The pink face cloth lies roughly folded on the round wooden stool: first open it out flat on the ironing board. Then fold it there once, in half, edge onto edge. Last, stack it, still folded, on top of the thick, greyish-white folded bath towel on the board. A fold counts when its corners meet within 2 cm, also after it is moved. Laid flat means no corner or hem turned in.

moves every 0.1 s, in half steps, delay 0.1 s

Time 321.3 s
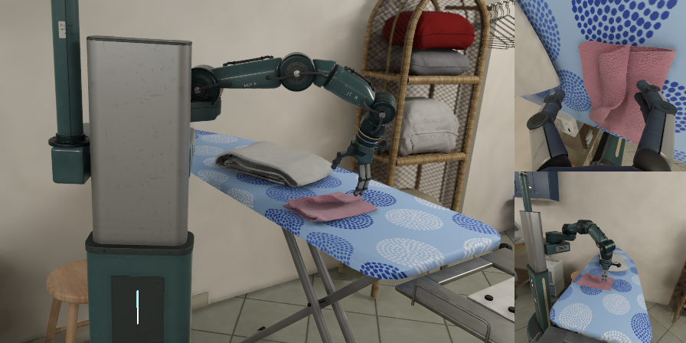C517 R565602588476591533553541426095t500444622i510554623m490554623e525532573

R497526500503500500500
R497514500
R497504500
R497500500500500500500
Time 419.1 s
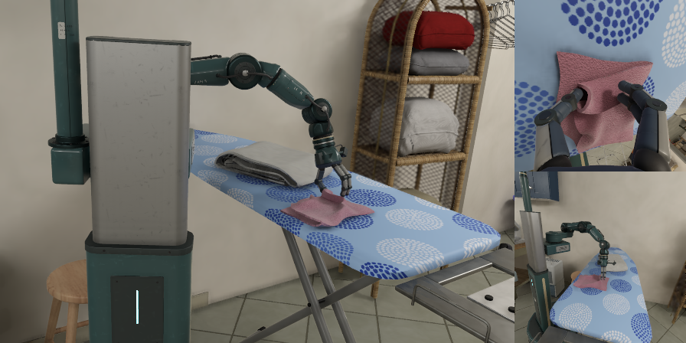C517 R559611589528593475568462437046t500469622i510530623m490530623e491533596

R511498489
R512496493500502500500
R512494499500504500500
R511492504500504500500
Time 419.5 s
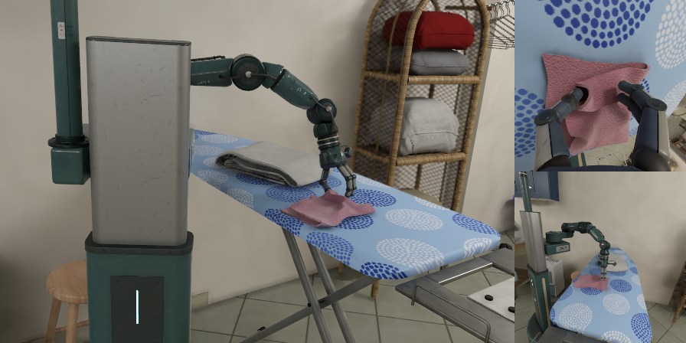C517 R562610587528593474568462437046t500469622i510530623m490530623e494534596

R509490508500506500500
R509492511500508500500
R508494514500508500500
R507494512500508500500
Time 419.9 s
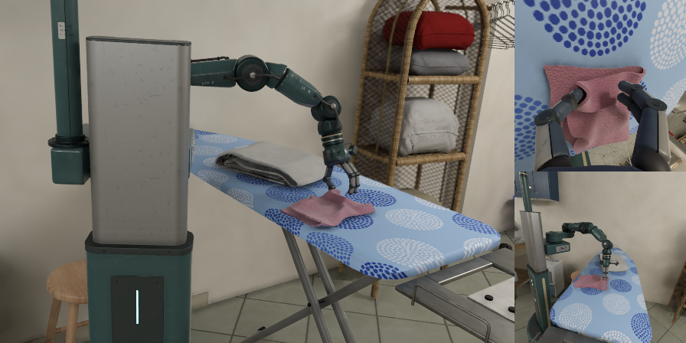C517 R564609590526593473564462433046t500469622i510530623m490530623e497535597

R507496512502508499500
hold
R498498501500502500500
hold
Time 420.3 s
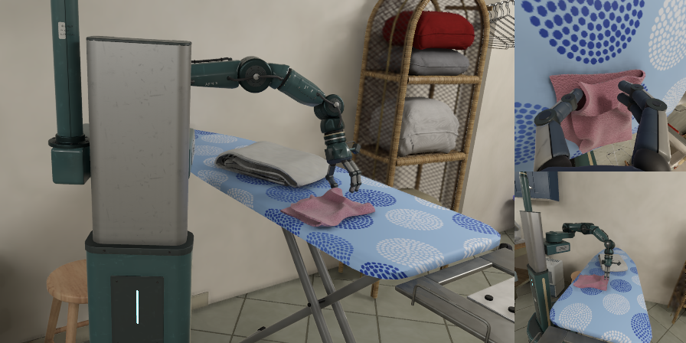C517 R565609591525593472561463430046t500469622i510530623m490530623e498535599

R499498498
R499498498499500498500e494508502
R493500498495500494500
R488500497489500489500
R483500498483500485500
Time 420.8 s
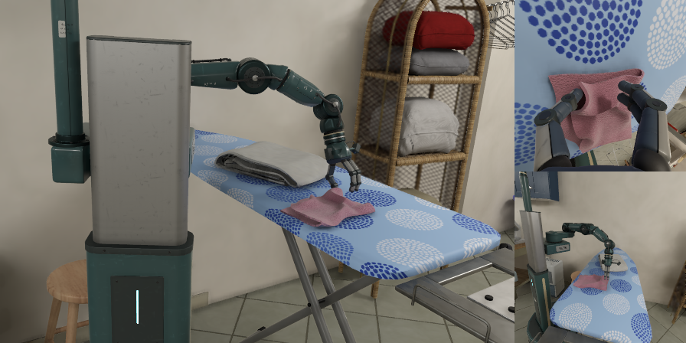C517 R565609591528591469560459431046t500469622i510530623m490530623e495537600

R482498496482500483500
R484498495483500485500
R488500497486500488500
R493500498491500492500
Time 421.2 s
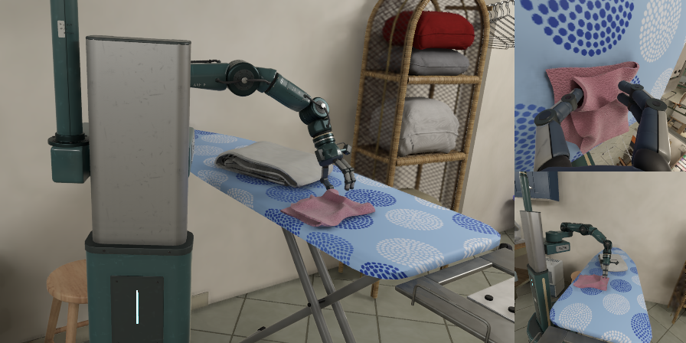C517 R561608591538583459555444438046t500469622i510530623m490530623e488540602

hold
R499500498
hold
Rt500504500i500496500m500496500
R499500498t500505500i500495500m500495500
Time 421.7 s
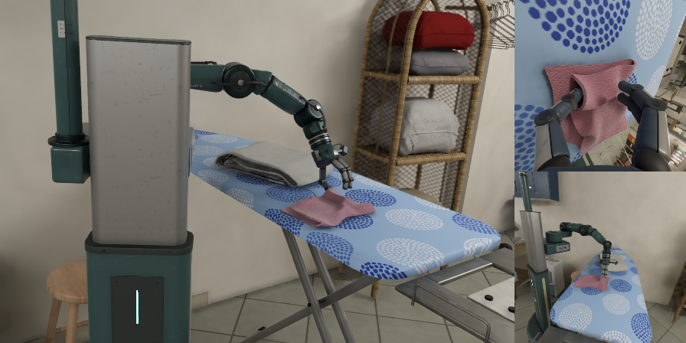C517 R561608591540581456553441439045t500470622i510529623m490529623e487540602

R500502497t500505500i500495500m500495500
R502502496t500505500i500495500m500495500
R502502496t500505500i500495500m500495500
R501502494t500505500i500495500m500495500
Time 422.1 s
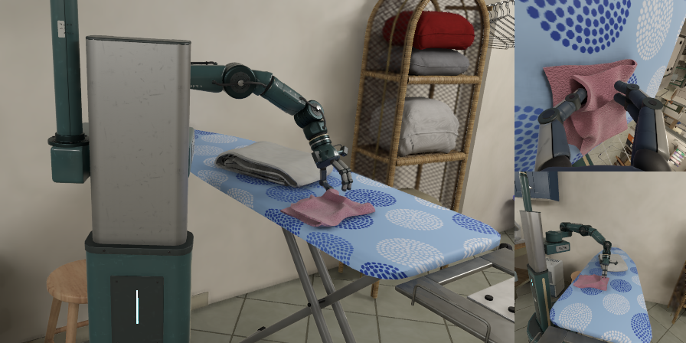C517 R561609590540581456553441439035t500475622i510524623m490524623e487541602

Rt500505500i500495500m500495500
R502500496t500505500i500495500m500495500
R502502496t500505500i500495500m500495500
Rt500505500i500495500m500495500
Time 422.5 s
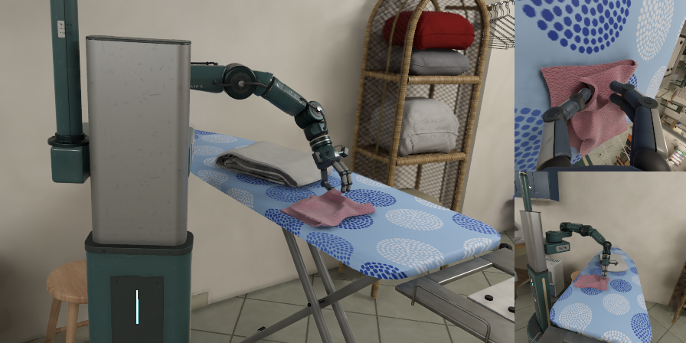C517 R562610590540581456553441439021t500482622i510518623m490518623e488541602

R500502497t500505500i500495500m500495500
R502502496t500505500i500495500m500495500
R502502496t500505500i500495500m500495500
Rt500505500i500495500m500495500
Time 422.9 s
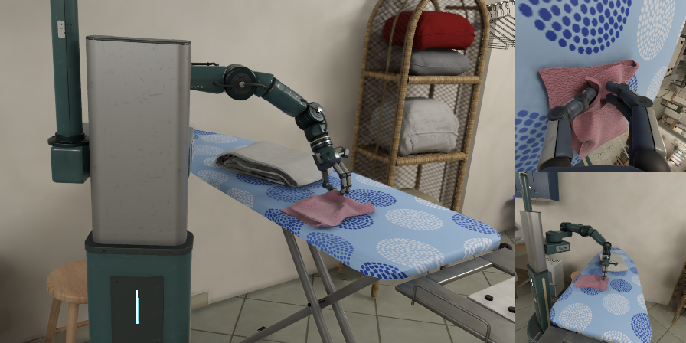C517 R562610589540581456553441439011t500487622i510513623m490513623e488541602

R499502496t500503499i500498499m500498499
R501502494t500513494i500490496m500490496
Rt500521488i500483492m500483492
R500500497
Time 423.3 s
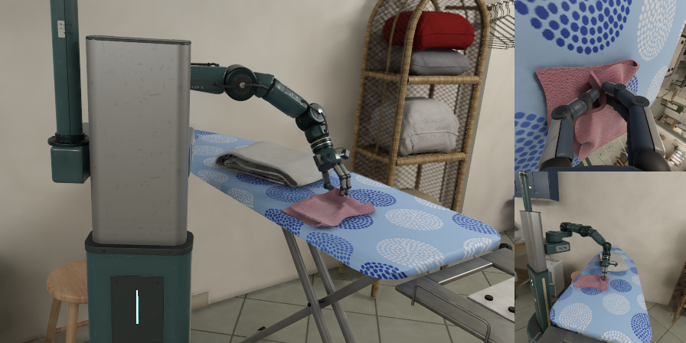C517 R562611589540581456553441439001t500492621i510508622m490507622e488542602

Rt500518490i500485494m500486494
Rt500517491i500486494m500487494
Rt500516492i500487495m500488495
Rt500515492i500488495m500489495
Rt500514493i500489495m500490496
Rt500513493i500490495m500491496
Rt500512494i500491496
Rm500492496
Rt500511495m500492497
hold
R500500497
Ri500492497m500492497
hold
Rt500510495m500493497
hold
R498496501t500509496i500493497
R498490507500502500500
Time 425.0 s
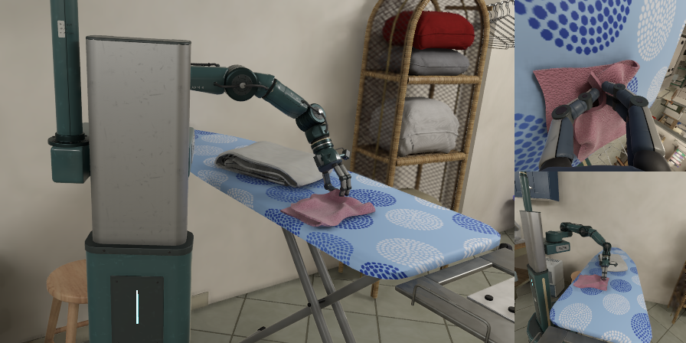C517 R562611589540581456553441439001t500492622i510508623m490507622e489542601

R497486512
R497486512500504500500m500494497
R497488512500504500500
R497490512500504500500
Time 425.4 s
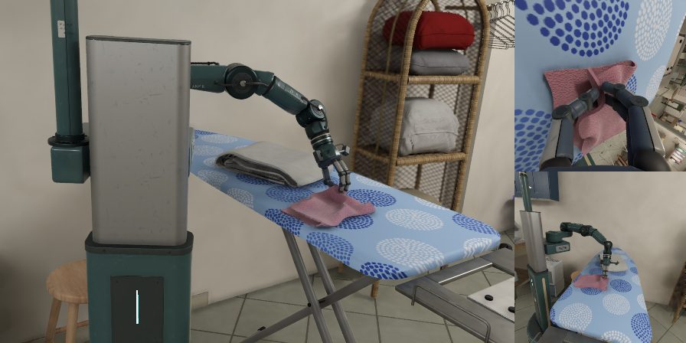C517 R562608592539581455552441438002t500492622i510508623m490508622e488541603

R497494515500504500500
R496498518500504500500
R496502518500504500500
R498502517500504500500
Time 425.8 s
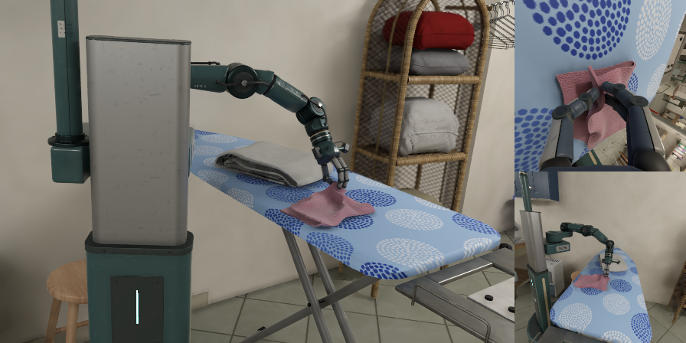C517 R561608596537581454550441437002t500492622i510508623m490508622e489541606

R499502511
R498500504
hold
Rm500493497
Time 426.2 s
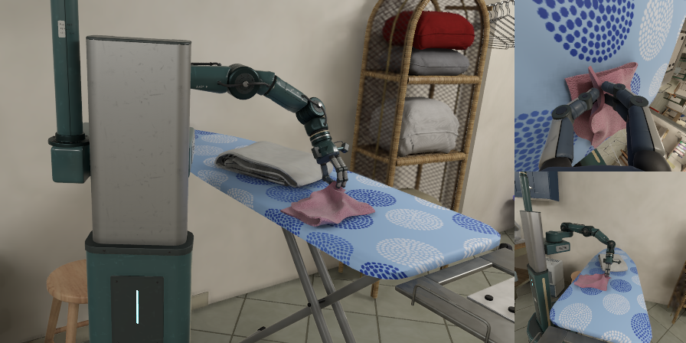C517 R561608597537581453549441436002t500492622i510508623m490508622e489542607

hold
R497502500501500502500
R496506501501502502500
R496508501501502502500
R493508500504502502500
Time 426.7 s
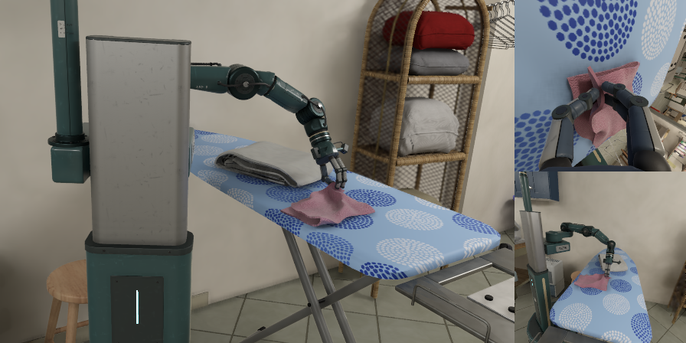C517 R561609598535581454549442435002t500492622i510508623m490508622e489542607

R493508500
R493508500503502500500
R496506501
R497502500501500502500
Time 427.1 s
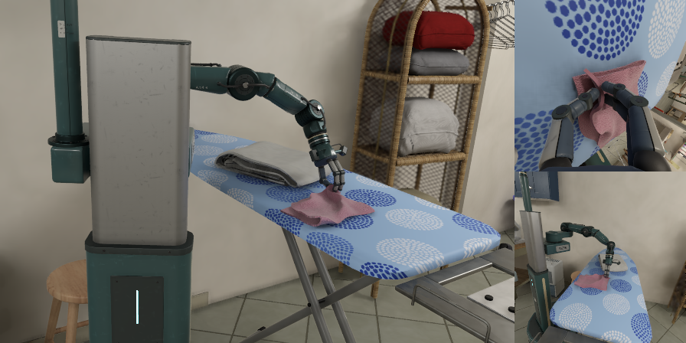C517 R559611598534582455549443433002t500492622i510508623m490508622e489543607

hold
hold
R499498498501500502500
R497496500504500502500t500502498i500500499m500500499
